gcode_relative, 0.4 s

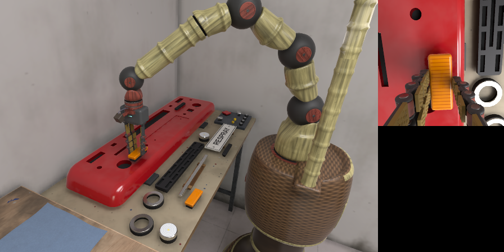R 585 306 948, -1 -1 -100, -100 -1 1, 33. Base. Camera 69 958 1471, 37 -81 -46, -90 -43 3

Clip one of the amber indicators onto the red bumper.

G91 G1 X86.0 Y35.3 Z3.2 A0.0 B0.0 C0.0 S0.5
